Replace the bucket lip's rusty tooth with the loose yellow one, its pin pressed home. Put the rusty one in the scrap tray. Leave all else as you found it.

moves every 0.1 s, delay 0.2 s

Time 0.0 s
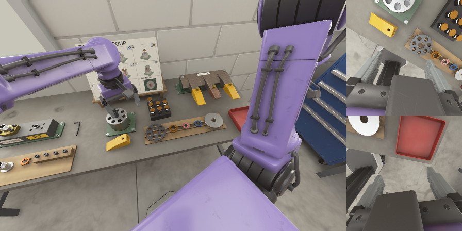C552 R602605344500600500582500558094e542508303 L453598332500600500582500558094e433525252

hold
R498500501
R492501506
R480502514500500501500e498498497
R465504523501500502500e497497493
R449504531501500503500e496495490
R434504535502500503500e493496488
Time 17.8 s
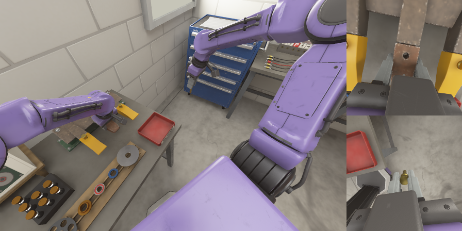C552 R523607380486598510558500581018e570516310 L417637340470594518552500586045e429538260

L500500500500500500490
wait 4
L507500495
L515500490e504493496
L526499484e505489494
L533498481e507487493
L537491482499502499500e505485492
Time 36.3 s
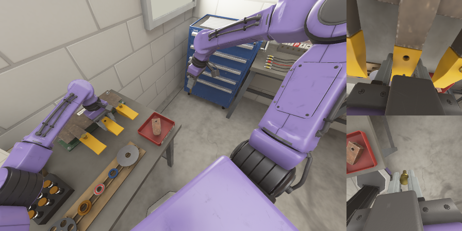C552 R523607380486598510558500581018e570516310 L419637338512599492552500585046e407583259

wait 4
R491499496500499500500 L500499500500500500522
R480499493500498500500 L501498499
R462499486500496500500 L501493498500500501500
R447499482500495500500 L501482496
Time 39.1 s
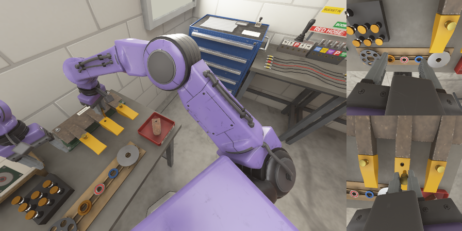C552 R415615342482598505528500596018e499535308 L397610288510599491568500574068e376573212

hold
hold
hold
R499505500
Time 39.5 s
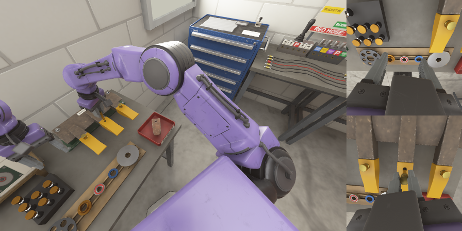C552 R414617342481598505528500596018e497537308 L397610288510599491568500574068e376573212

R500510500500500499500
R500515500
R500515501
R500515501
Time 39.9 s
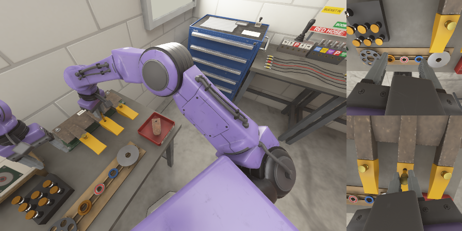C552 R414620342482598505528500596018e497538308 L397610288510599491568500574068e376573212

R501515500
R500516500
R500516500
R500518500
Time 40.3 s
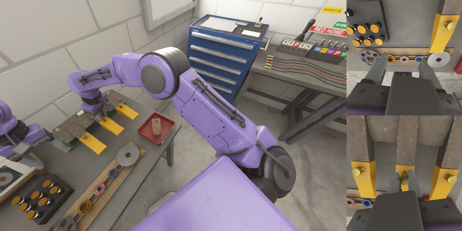C552 R414624342482598505528500596018e496540309 L397610288510599491568500574068e376573212

R501519500
R501523500
R500524500
R500518500
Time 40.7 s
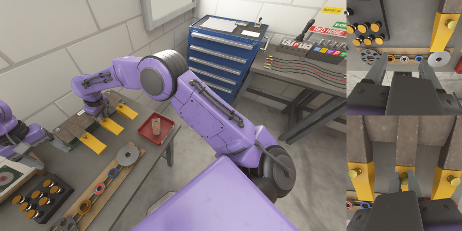C552 R413628343481598506528500596018e494542310 L397610288510599491568500574068e375573213

R501513500
hold
hold
R501505500
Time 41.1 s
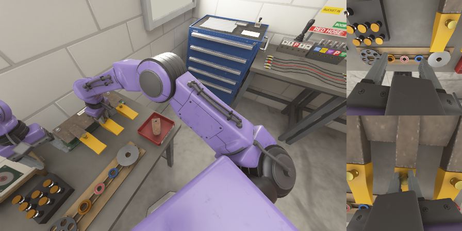C552 R413630343481598506528500596018e494543310 L397610288510599491568500574068e375573213

R501498500
R501497500
L500500501
hold
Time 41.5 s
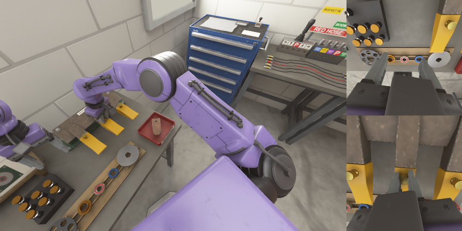C552 R414630342481598505528500596018e495543309 L397610288510599491568500574068e376573212

hold
hold
R501498500500500500532
R501499501
R501500500
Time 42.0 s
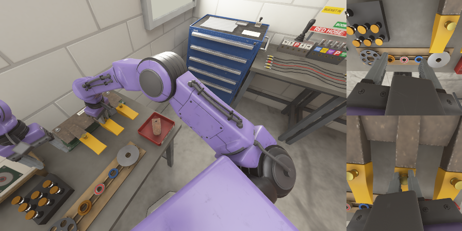C552 R414630342482598505528500596018e495543309 L397610288510599491568500574068e376573212

R500500500
R500495500
R500486499
R503472498
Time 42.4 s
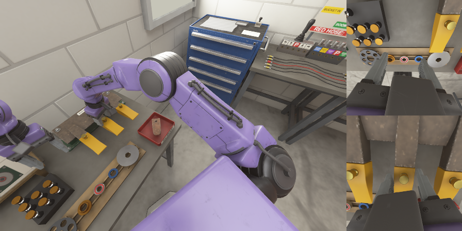C552 R414630342482598505528500596050e495543309 L397610288510599491568500574068e376573212

R507460495500500500520
R515453491
R522453487e527462493
R526455484
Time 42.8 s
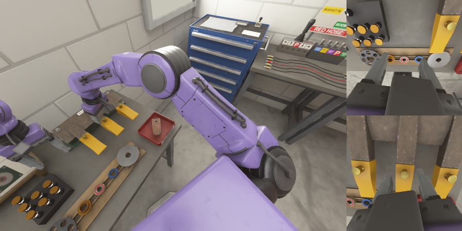C552 R414622341482598505528500596068e497538308 L397610288510599491568500574068e376573212

R527459484
R522468487
R516478491
R508489495
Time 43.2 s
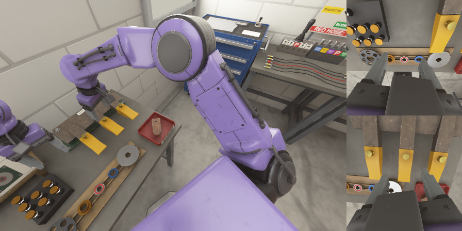C552 R423604336481598506528500596070e509522304 L397610288510599491568500574068e376573212

hold
hold
hold
hold
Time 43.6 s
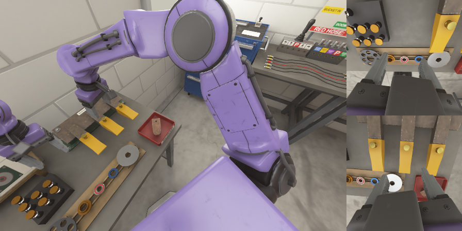C552 R426600334482598505528500596070e511520303 L397610288510599491568500574068e376573212

hold
hold
hold
hold
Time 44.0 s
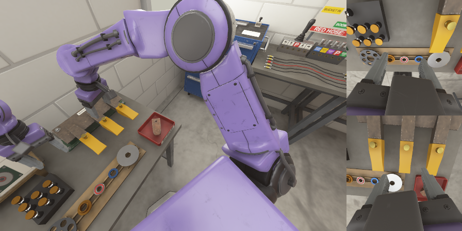C552 R426600334482598505528500596070e511520303 L397610288510599491568500574068e376573212

hold
hold
hold
hold
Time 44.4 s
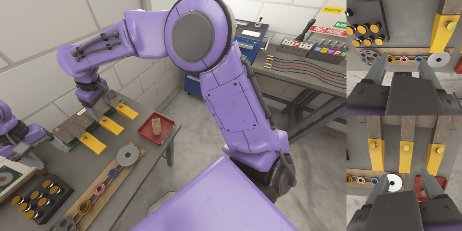C552 R426600334482598505528500596070e511520303 L397610288510599491568500574068e376573212

done
